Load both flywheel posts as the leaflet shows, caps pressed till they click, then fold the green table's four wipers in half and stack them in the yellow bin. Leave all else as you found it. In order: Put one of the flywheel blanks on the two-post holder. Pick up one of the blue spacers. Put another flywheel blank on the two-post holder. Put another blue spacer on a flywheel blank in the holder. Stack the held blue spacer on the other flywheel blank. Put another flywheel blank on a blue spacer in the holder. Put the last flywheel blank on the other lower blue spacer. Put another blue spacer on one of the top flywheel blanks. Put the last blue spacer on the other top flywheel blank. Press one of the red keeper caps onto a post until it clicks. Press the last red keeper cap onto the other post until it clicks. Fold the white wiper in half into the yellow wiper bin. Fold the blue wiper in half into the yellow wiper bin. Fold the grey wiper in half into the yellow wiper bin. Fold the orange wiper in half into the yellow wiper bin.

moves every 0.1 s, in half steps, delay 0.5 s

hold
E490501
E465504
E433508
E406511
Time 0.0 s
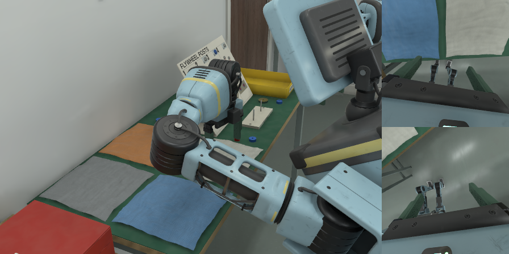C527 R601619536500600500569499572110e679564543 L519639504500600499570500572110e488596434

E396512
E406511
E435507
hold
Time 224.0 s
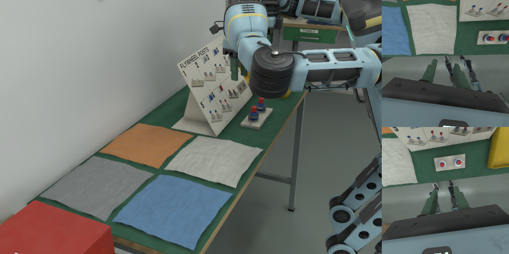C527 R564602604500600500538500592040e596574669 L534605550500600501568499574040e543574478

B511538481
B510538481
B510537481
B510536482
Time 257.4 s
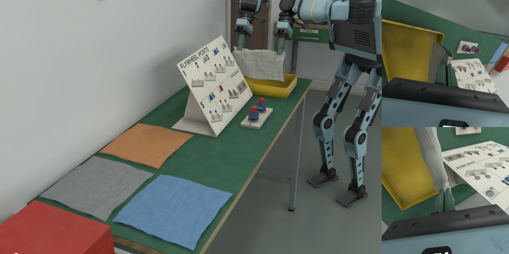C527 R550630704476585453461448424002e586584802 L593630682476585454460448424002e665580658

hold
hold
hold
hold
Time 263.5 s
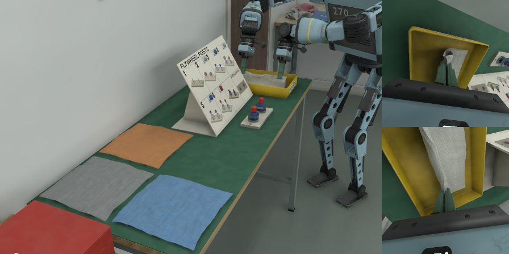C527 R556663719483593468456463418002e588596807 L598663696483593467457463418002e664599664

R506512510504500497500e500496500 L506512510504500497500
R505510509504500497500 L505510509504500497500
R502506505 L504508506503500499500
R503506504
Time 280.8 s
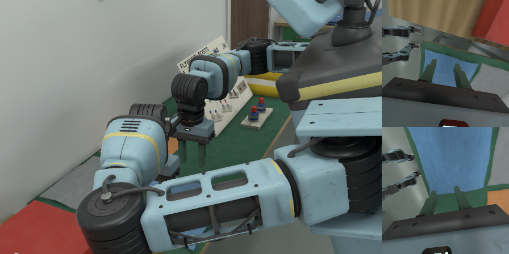C527 R496641486500600500410500544043e545586544 L475641443500600500410500544043e470589367

hold
R501502502 L501502502
R500512507 L500512507
R498524515 L496524517
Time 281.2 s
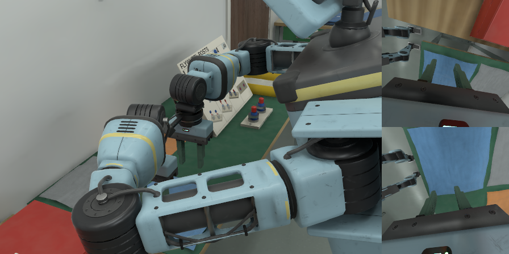C527 R495641486500600500410500544043e544586543 L474641443500600500410500544043e468589366

R495538527 L495538527
R496548535500502500500 L496548535500502500500
R496554538 L496554538
R495554536 L496554538
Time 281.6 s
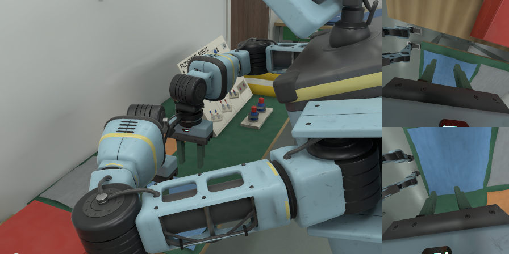C527 R495642486499600500410500544043e544586543 L474641443500600500410500544043e468589366

R496554535500502500500 L496554535
R496552535 L495552536501502502500
R495550534 L496550535
R495548527 L498548530
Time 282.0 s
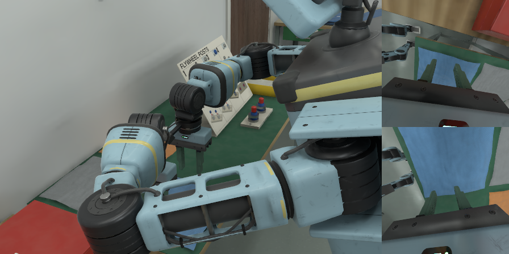C527 R494651492500600500411500545043e547590546 L473650450500600500411500545043e469593371

R498542515 L498542515
R500532504e501508497 L499532506
R502524499 L500524500
R500518500 L500520500
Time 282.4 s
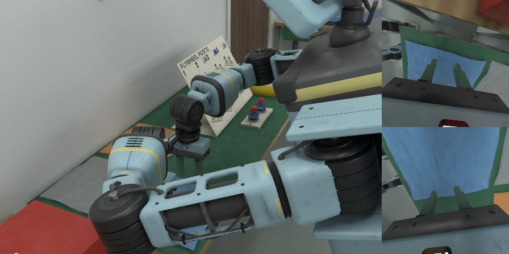C527 R493663500500600500411500546043e551595548 L472662458500600500411500546043e470599380

R500514500 L500514500
R497508499 L500510500
R499506498 L500506500
L500504500
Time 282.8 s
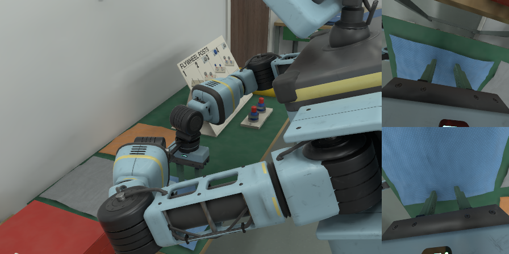C527 R493671503500600500411500545043e552599548 L471671461500600500411500546043e472604384

R500502500 L500504500
hold
hold
R500502500500500500496 L500504500500500500494
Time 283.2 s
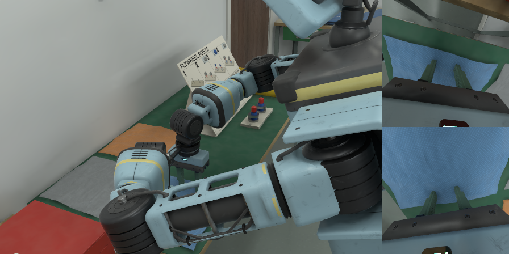C527 R493674503500600500411500546043e552600547 L471673461500600500411500546043e473605385

hold
L500504500500500500490
hold
L497504499500500500509
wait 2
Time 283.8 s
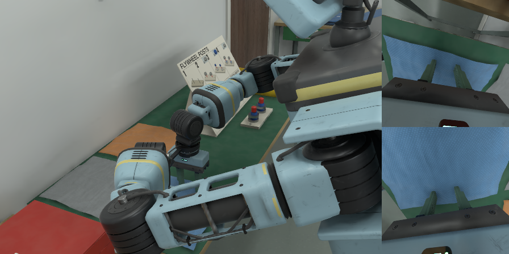C527 R493674503500600500411500545039e552601547 L472673461500600500411500546039e473605385

hold
R498502501500500500494 L500504500500500500494
hold
hold
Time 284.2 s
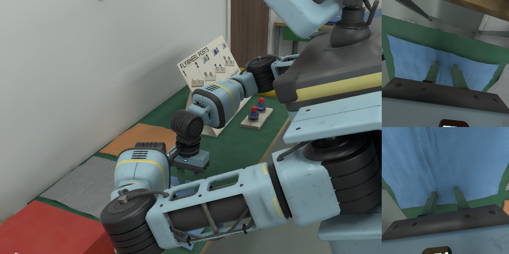C527 R493674503500600500411500545039e552601547 L472674461500600500411500546031e473605385

hold
R500502500500500500494 L497504499501500502494
hold
L497504499500500500500
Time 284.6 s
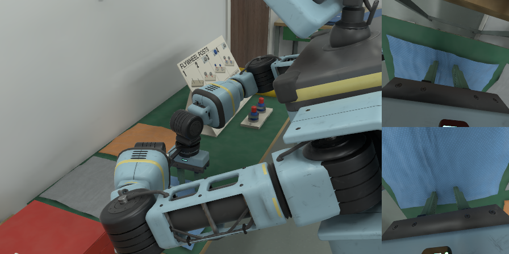C527 R493674503500600500411500545039e552601547 L472674461500600500411500546034e473605385

R498502501500500500495 L497504499500500500495
hold
R498502501500502500494 L499504498500500500494
hold
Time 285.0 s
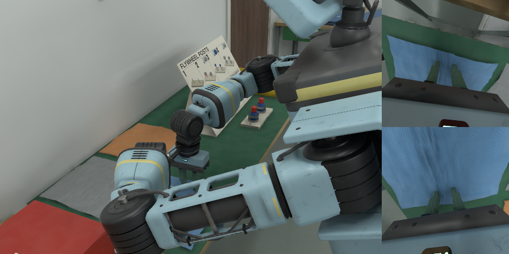C527 R493674503500600500411500545028e552601547 L472673461500600500411500546027e473605385

hold
R500502500501500502495 L500504500500500500495
hold
hold
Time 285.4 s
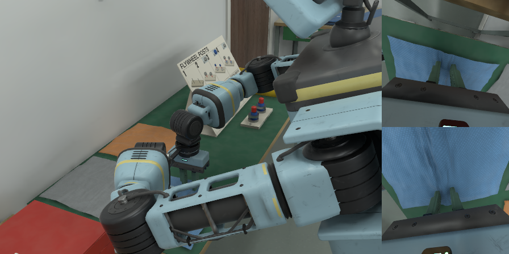C527 R493674503500600500411500546017e552601547 L472673461500600500411500546018e473605385

R498502501500500500496 L500504500498500501496
hold
R499502503500500500497 L501504497500500500497
hold
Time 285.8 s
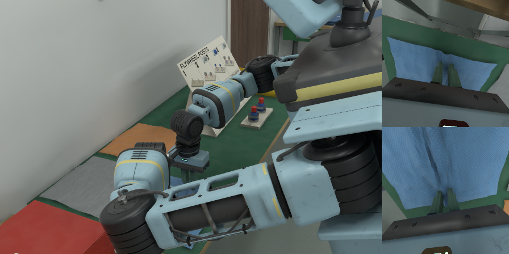C527 R493674503500600500411500546012e552601547 L471673461500600500411500546013e473605385

L502504499499500498497
R500502500
R500502500500500500497
L501504497500500500504
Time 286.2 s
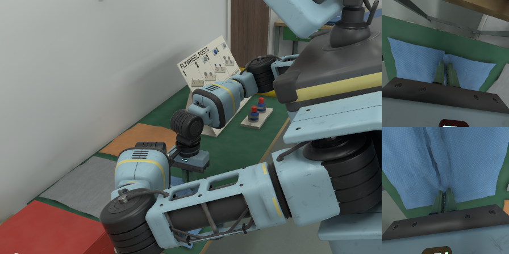C527 R493674503500600500411500546007e552601547 L471673461499600500411499546008e473605385

hold
R500502500502500499504
hold
R500502500500500500500
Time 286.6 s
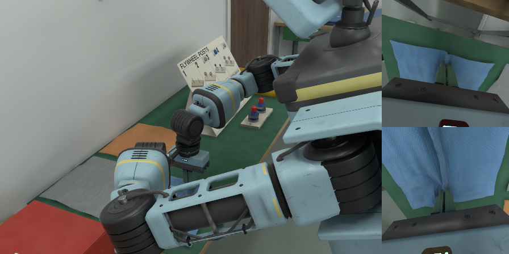C527 R493674503500600500411500546002e552601547 L471673461500600500411500546002e473605385

hold
hold
hold
R500496500 L502498499
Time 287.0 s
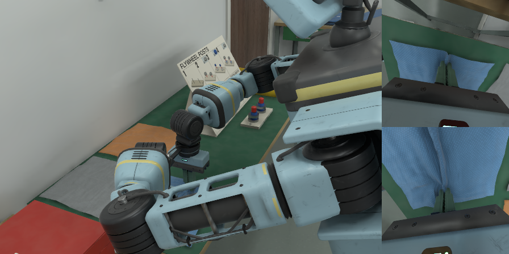C527 R493674503500600500411500546002e552601547 L471673461499600501411499546002e473605384

R501486502 L502490499
R498474501 L500478500499500498500
R500468500 L497468499
R500464500 L499462498
R500458500 L500458500
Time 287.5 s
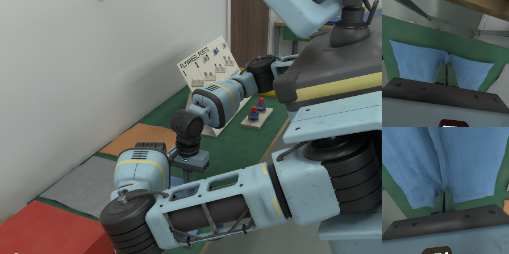C527 R493674503500600500411500546002e552601547 L471673461499600501411499546002e473605384

R500448500 L500450500497500499500
R501442502 L500442500
R503440501e497464507 L500440500
R500440500 L500440500
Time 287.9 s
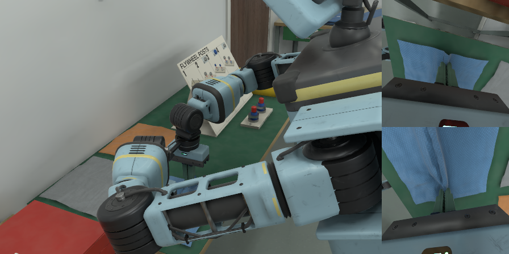C527 R493668503500600500411500546002e552599548 L471668461500600500411500546002e472603384

R500440500 L498440501
R500442500 L500442500
R503442498503500501500 L503442498501500502500
R508444495505500504500 L508444495503500505500
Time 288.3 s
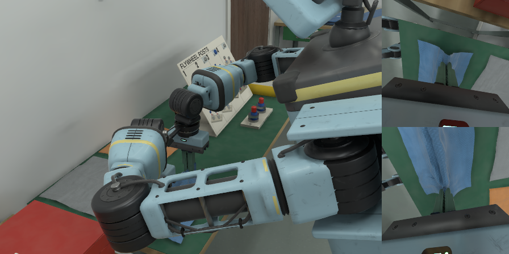C527 R493656503499600500411500546002e552594550 L471656461500600499411501546002e470598384

R517448489506500513500 L519446488507498512500
R525450484509498518500 L527450483509498518500
R529454482510498520500 L530452481510500520500
R527454483510498520500e509468511 L529454482510500520500
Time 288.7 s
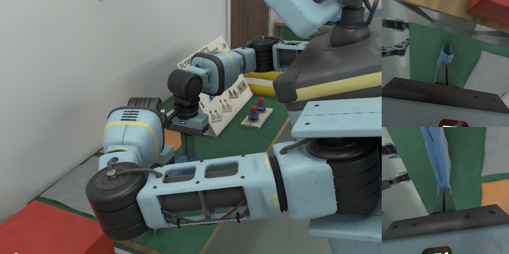C527 R493643503499600500411500546002e552586551 L471643461500600499411500546002e469592384

R522464486508500516500 L523462483508498516500e496476486
R515474490506500510500 L516474488505498511500
R507486496503500505500 L507486496
L502498499501500502500
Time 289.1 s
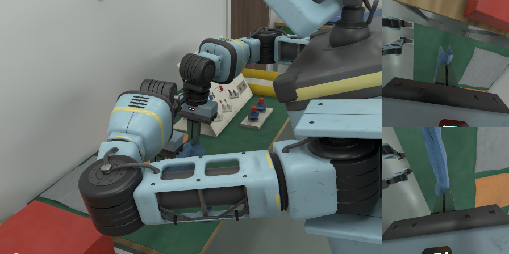C527 R497631500489599506411488545002e554581553 L476631458489599505411488545002e467586380

hold
R500500500 L500500500
hold
hold
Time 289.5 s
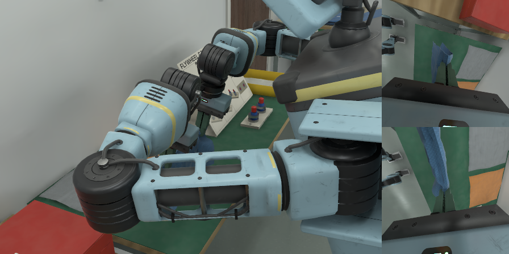C527 R502624497479597511413476543002e555575554 L480624455479597510413476543002e467582377

hold
hold
hold
hold
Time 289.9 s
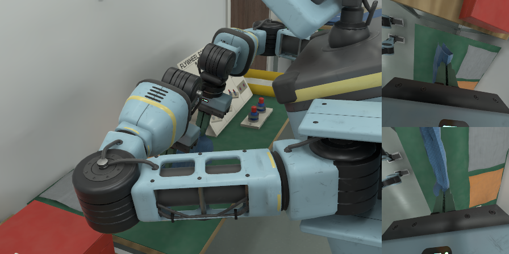C527 R502624497478597511413476543002e555575554 L480624455478597511413476543002e467581377

hold
hold
hold
hold
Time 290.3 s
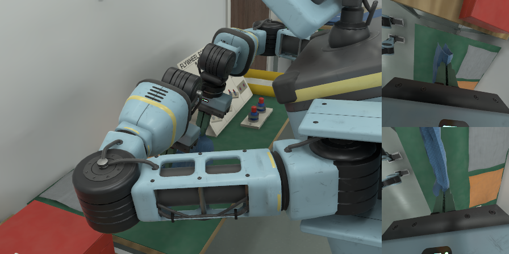C527 R502624497479597511413476543002e555575554 L480624455478597511413476543002e467581377

hold
hold
hold
hold
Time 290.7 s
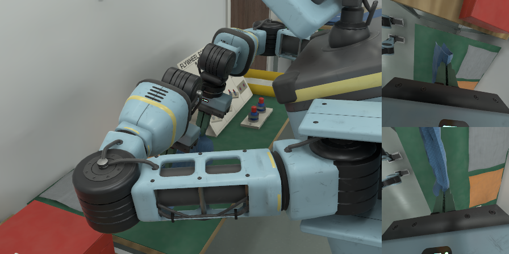C527 R502624497479597511413476543002e555575554 L480624455478597511413476543002e467581377

hold
hold
hold
hold
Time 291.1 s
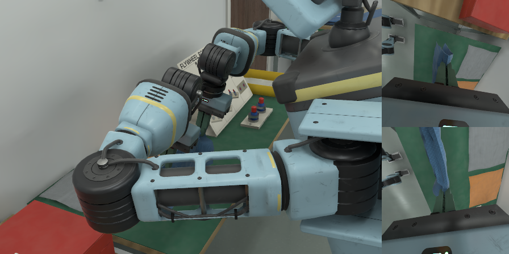C527 R502624497479597511413476543002e555575554 L480624455478597511413476543002e467581377

R505508497499500498500 L505508497498500497500
R510520494496500493500 L510520494496500493500
R516532492494500487500 L516532492493500488500
R520538490493500485500 L520538490493500485500
R521542489492500484500 L521542489492500484500
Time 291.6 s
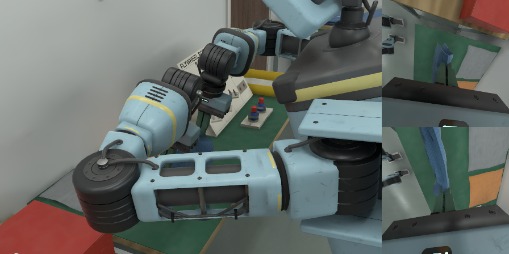C527 R502624497479597511413476543002e555575554 L480624455478597511413476543002e467581377

R523544488492500484500 L522544486492500484500
R521542489492500484500 L523542488492500484500
R518538491493500485500 L518538491493500485500
R505532497495500492500 L503530498496500490500
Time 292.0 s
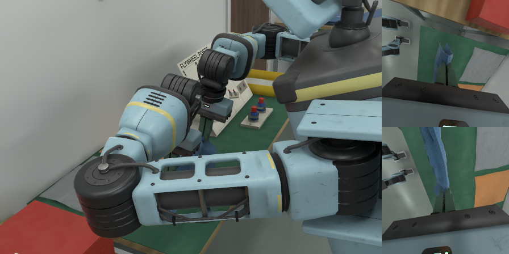C527 R504628496484598508412482544002e555577554 L483628454484598507412482544002e467584377

R490524504 L490524504
R484520508 L484522508
R482520509 L482522509
R480522513 L479520511
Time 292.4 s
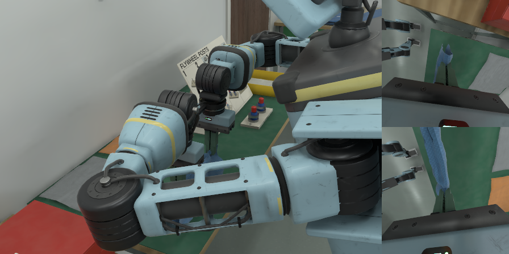C527 R509638493497600502411497545002e555583554 L488638451497600501411497545002e468590376

R477522512 L477522512
R475522513 L475522513
R475522513 L475522513
R475522513 L475522513
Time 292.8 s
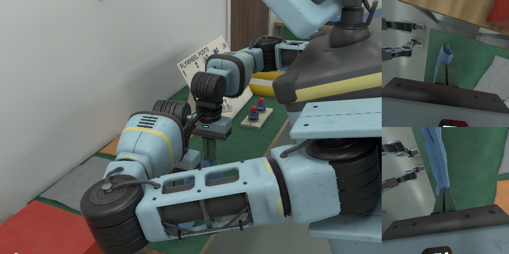C527 R507644494500600500411500545002e555587553 L486644452500600500411500545002e468593377

R474522512e493502493 L476524510
R474522512 L476524510
R475522513 L475522513
R477524512 L475524513
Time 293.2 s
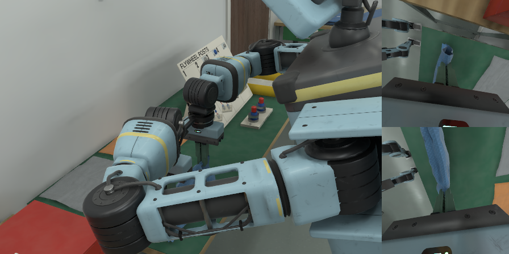C527 R502649497500600500411500545002e554589552 L481649455500600500411500545002e469595378

R477522512 L475522513
R477522512 L477522512
R475522513500500500500 L477522512
R475524513 L477524512
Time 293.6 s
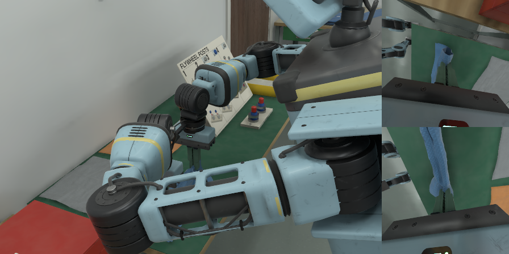C527 R496654500499600500411499545002e553590551 L476654457500600500411500545002e469596380

R477524512 L475524513
R477522512 L474524512
R475522513 L477524512
R476524510 L477524512
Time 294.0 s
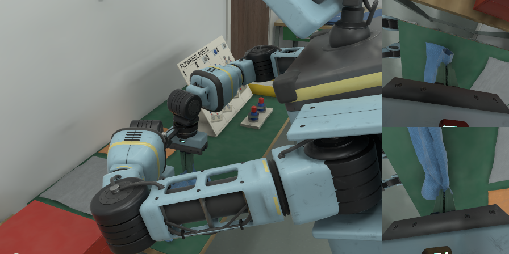C527 R491659503499600500411499545002e551593549 L470659460500600500411500545002e470598383

R476522510 L476522510
R479520511 L480520510
R482516509 L482516509
R486514509 L484514508
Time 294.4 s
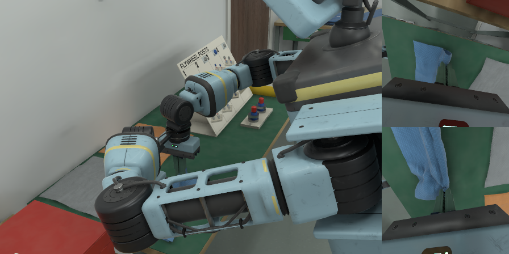C527 R487663505500600500411500545002e549595546 L465664463500600500411500545002e471600386

R488512507 L486512509
R489510505 L490510506
R492508503 L493508504
hold
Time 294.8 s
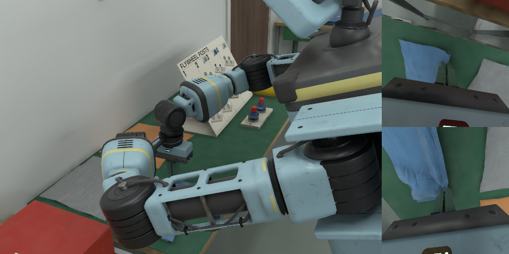C527 R481668508499600500411499545002e547598543 L461669465500600500411500545002e472602390

hold
hold
R498500501
hold
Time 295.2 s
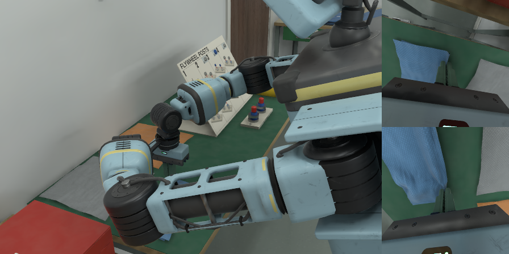C527 R478671509499600500411499545002e546599541 L457671467500600500411500545002e473603392

R500500500
hold
hold
R500500500499500498518
hold
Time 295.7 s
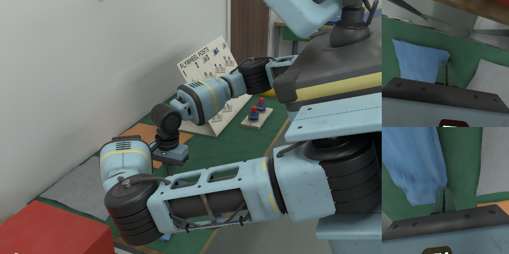C527 R478672510499600500411499545002e545599540 L457672467500600500411500545002e473603393

R500500500500500500500
hold
hold
hold
hold
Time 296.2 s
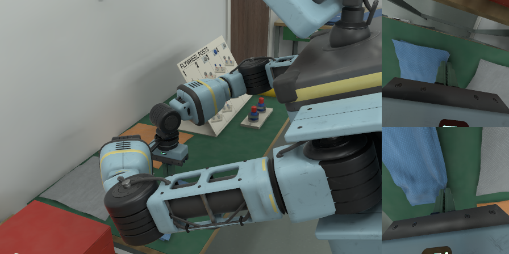C527 R478672510500600500411500545002e545599540 L457672467500600500411500545002e473603393

hold
hold
hold
hold
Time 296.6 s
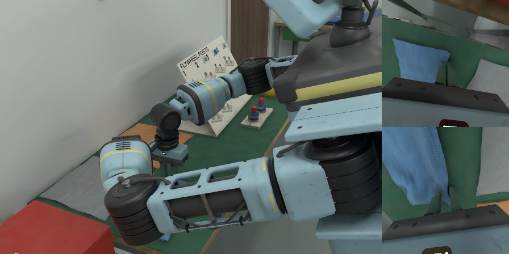C527 R478672510500600500411500545020e545599540 L457672467500600500411500545002e473603393

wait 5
R500502500
R500506500
R500508500
R498506501
R498506501
R499506498
hold
R500500500
hold
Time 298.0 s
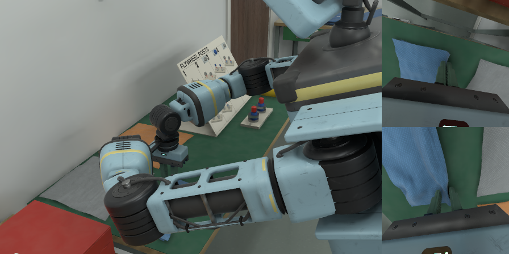C527 R478673510500600500411500545020e545600540 L457672467500600500411500545002e473603393

hold
R500500500500500500496
hold
R500500500500500500496
hold
R500500500500500500496
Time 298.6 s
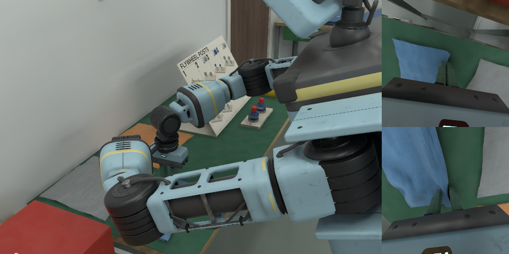C527 R478674510500600500411500545020e545600540 L457672467500600500411500545002e473603393

hold
R500500500500500500497
hold
hold
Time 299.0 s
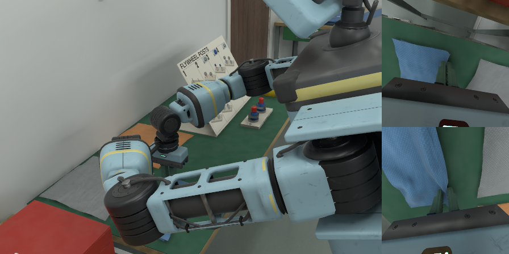C527 R478674510500600500411500545012e545600540 L457672467500600500411500545002e473603393

hold
R500500500500500500497
hold
hold
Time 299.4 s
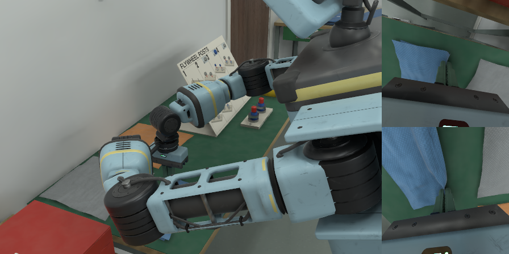C527 R478674510500600500411500545002e545600540 L457672467500600500411500545002e473603393

R500500500500500500504
hold
R500496500 L502496499
R504488500 L503490498
R508478497e502482511 L505484497
R510470496500498500500 L508478495497498499500
R515462493 L512470493498498501500
R520458490501500502500 L520462490
R525454487502500503500 L526456486502500503500
R531450485503500505500 L530452484503500505500
